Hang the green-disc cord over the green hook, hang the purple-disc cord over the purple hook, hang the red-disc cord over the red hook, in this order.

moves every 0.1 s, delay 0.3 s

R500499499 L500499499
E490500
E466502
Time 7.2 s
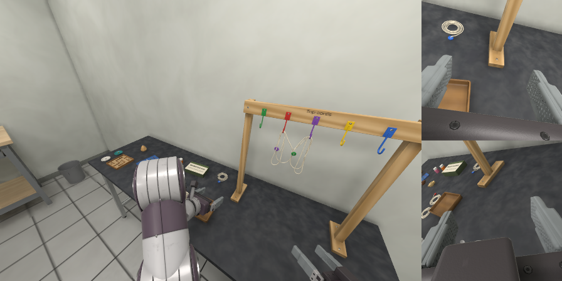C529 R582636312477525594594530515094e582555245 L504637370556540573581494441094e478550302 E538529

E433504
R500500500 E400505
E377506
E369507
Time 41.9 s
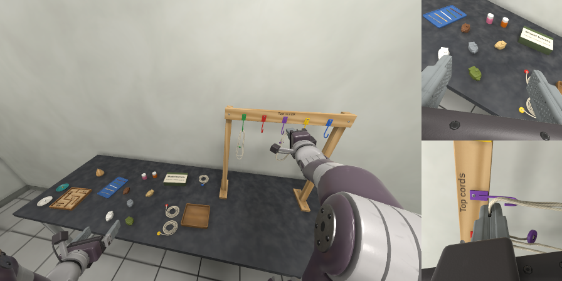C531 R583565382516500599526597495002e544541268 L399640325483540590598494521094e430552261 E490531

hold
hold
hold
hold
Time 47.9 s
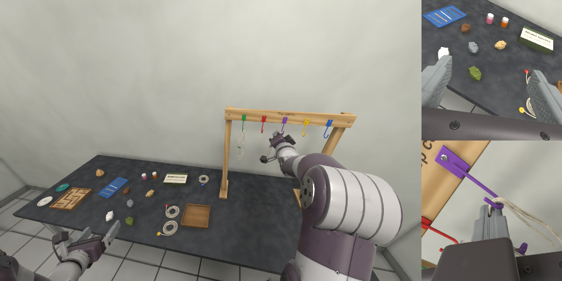C531 R580578399517500599577562487002e550545284 L399640325483540590598494521094e430552261 E490531

hold
hold
hold
R499498500500500500510
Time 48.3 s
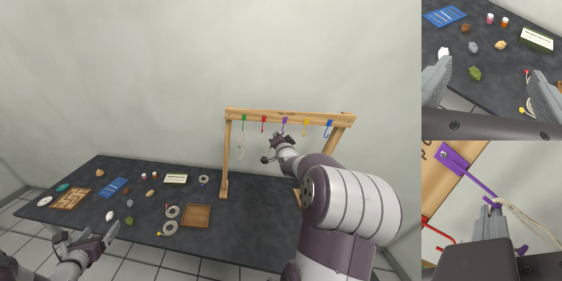C531 R579578399517500599578562486002e550545284 L399640325483540590598494521094e430552261 E490531

R497498499500500499516
R495499493500500496500
R495500485499500492504
R495501478498500489500e495494485 Le501500500
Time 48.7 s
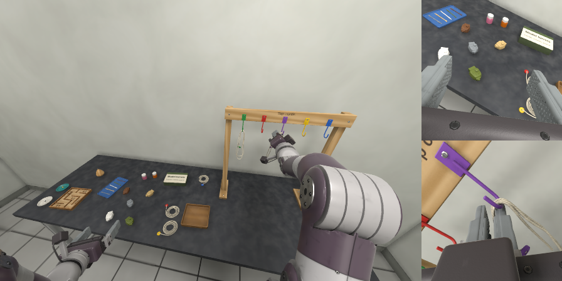C531 R579578399517500599578561486018e549545284 L399640325483540590598494521094e430552261 E490531

R495504474498500487507
R496507472497500485500
R496509471497500483506
R496510472497499484500
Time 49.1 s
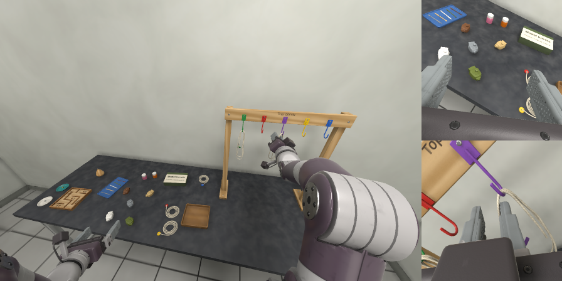C531 R577579391517500599586549485029e547544278 L399640325483540590598494521094e430553261 E490531

R496510475497499486503
R498509482498500490500
R499506488499500493500
R500503494499500496500
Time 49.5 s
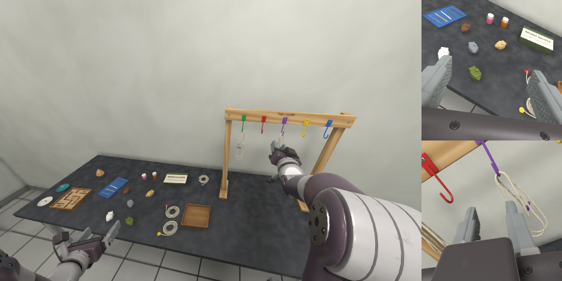C531 R575583379516500599595527484038e545544270 L399640325483540590598494521094e430553261 E490531

hold
R500500500
hold
hold
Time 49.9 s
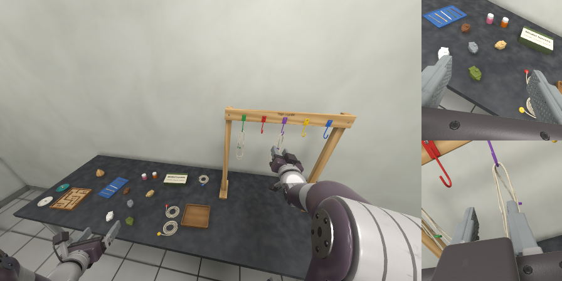C531 R575585376517500599596521484038e544543268 L399640325483540590598494521094e430553261 E490531

hold
hold
hold
hold
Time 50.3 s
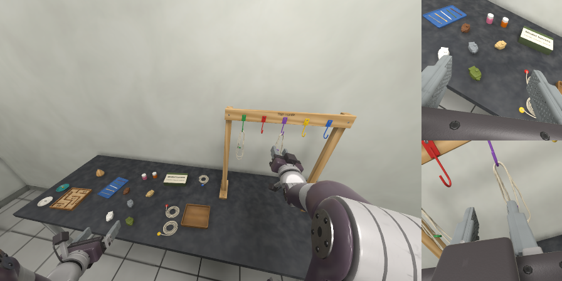C531 R575585376517500599596521484038e544543268 L399640325483540590598494521094e430553261 E490531

hold
hold
hold
hold
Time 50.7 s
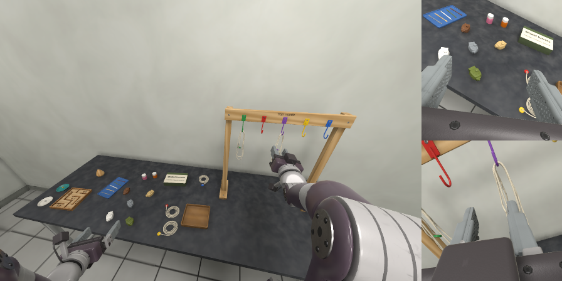C531 R575585376517500599596521484038e544543268 L399640325483540590598494521094e430553261 E490531

hold
hold
hold
hold
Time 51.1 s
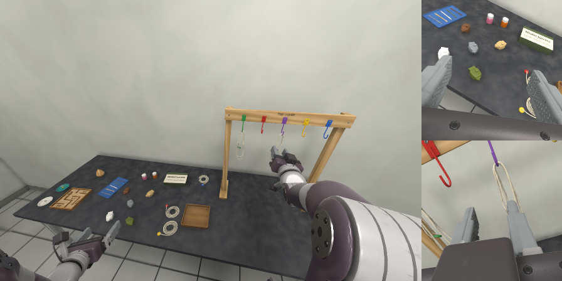C531 R575585376517500599596521484038e544543268 L399640325483540590598494521094e430553261 E490531

hold
hold
hold
hold
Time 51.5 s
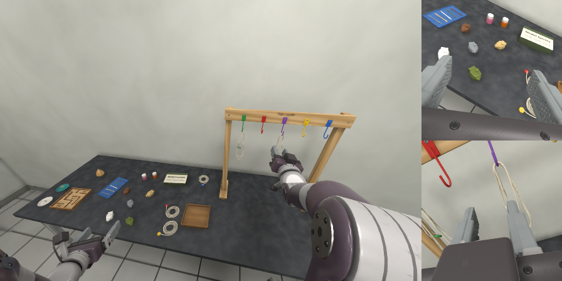C531 R575585376517500599596521484038e544543268 L399640325483540590598494521094e430553261 E490531

hold
hold
hold
hold
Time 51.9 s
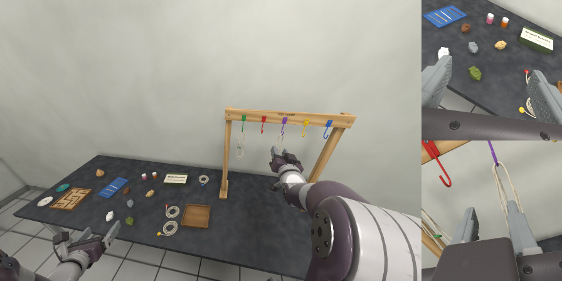C531 R575585376517500599596521484038e544543268 L399640325483540590598494521094e430553261 E490531

hold
hold
hold
R497502503499499500500
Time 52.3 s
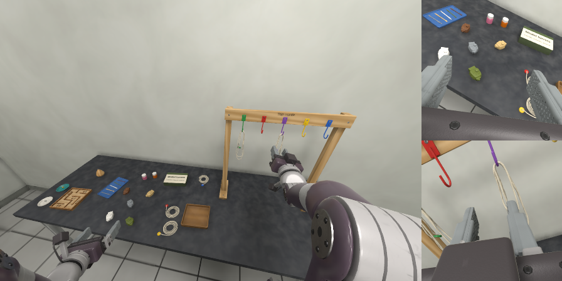C531 R575585376517500599596521484038e544543268 L399640325483540590598494521094e430553261 E490531

R490507510497497501500
R479514521494493502500
R467522531491490503500
R452531538487486503500
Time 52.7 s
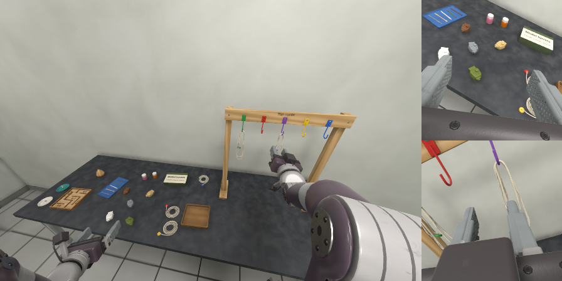C531 R573587378515502599597521485038e544544270 L399640325483540590598494521094e430553261 E490531

R437540541484483502500
R423549540481482501500e496507550 Le501500500
R410557535479480499500
R397565527478479497500
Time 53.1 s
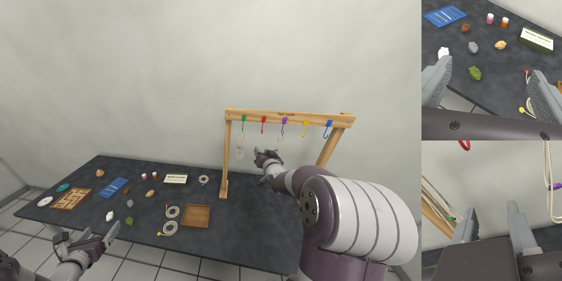C531 R553599393497520598597523499038e546545283 L399640325483540590598494521094e430553261 E490531

R391571515478479495500
R387575501479479492500
R389576486480480489500
R395574473482482488500
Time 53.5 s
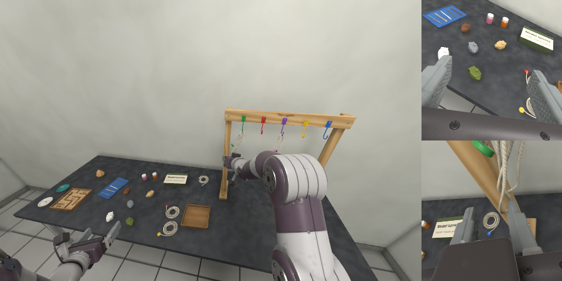C531 R513627406473549583596522518038e537553306 L399641325483540590598494521094e430554260 E490531

R405571463486483487500
R418565457489485487500
R433558455491487487500
R447549458494489489500
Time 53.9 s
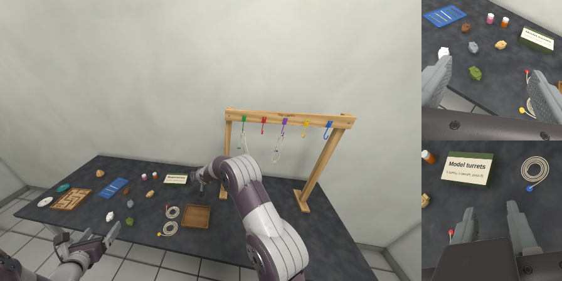C531 R469658397466574558592513538038e514569318 L399641325483540590598494521094e431554260 E490531

R461539464496491491500
R474526473498494494500
R486514483499496497500
R495505492499498499500
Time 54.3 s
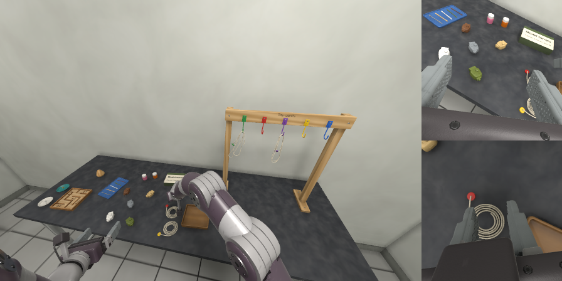C531 R446679381471584545586502551038e497584317 L399641325483540590598494521094e431554260 E490531

hold
hold
hold
hold
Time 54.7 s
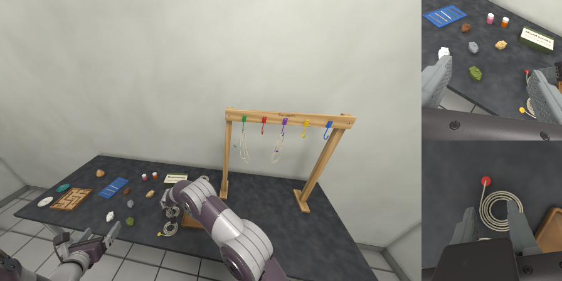C531 R441683377473586543585500553038e494587316 L399641325483540590598494521094e431554260 E490531

hold
R502498499
hold
hold
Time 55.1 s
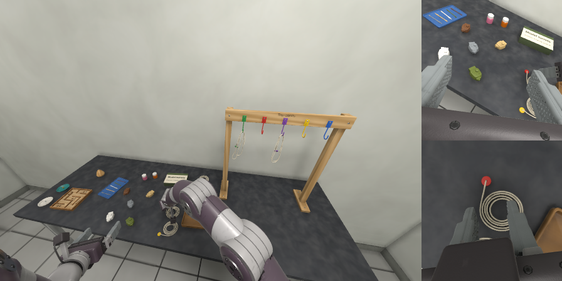C531 R441683377473586543584500554038e494587316 L399641325483540590598494521094e431554260 E490531

hold
R501499499
hold
hold
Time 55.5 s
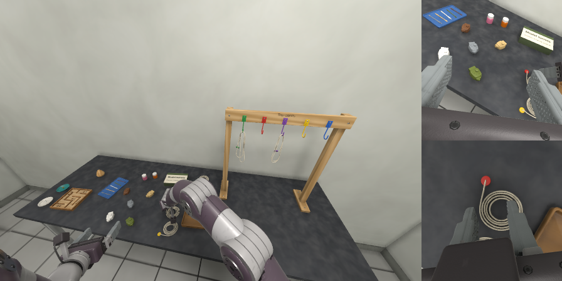C531 R442683377472586543584500554038e494586316 L399641325483540590598494521094e431554260 E490531

hold
hold
hold
hold
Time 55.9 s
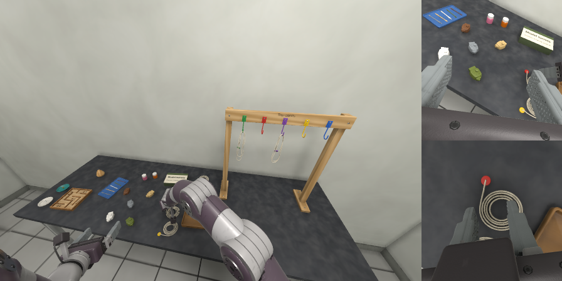C531 R442683377472586543584500554038e494586316 L399641325483540590598494521094e431554260 E490531

hold
hold
hold
hold
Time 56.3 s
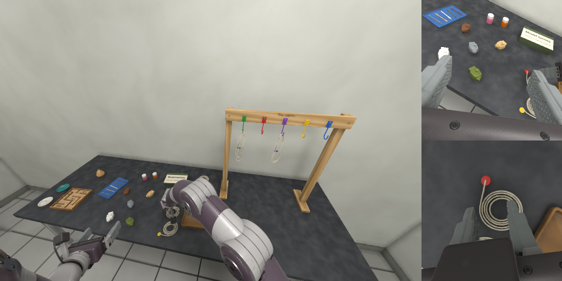C531 R442683377472586543584500554038e494586316 L399641325483540590598494521094e431554260 E490531

hold
hold
hold
hold
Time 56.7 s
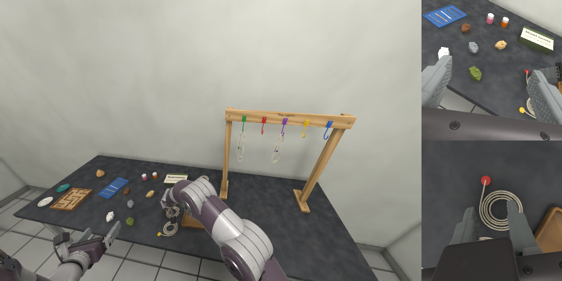C531 R442683377472586543584500554038e494586316 L399641325483540590598494521094e431554260 E490531

hold
hold
hold
hold
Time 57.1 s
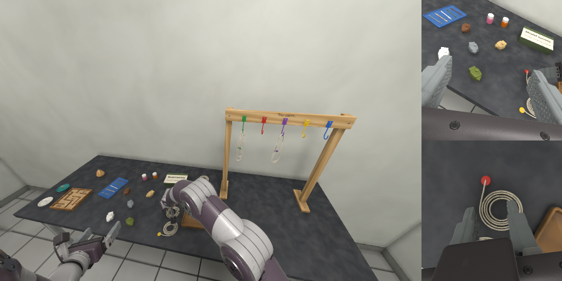C531 R442683377472586543584500554038e494586316 L399641325483540590598494521094e431554260 E490531

hold
hold
hold
R496504506500500500497
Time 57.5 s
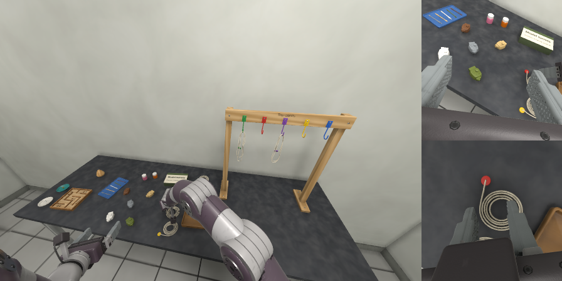C531 R442683377472586543584500554038e494586316 L399641325483540590598494521094e431554260 E490531

R489509514500500500495
R483516521
R479519526
R482522523
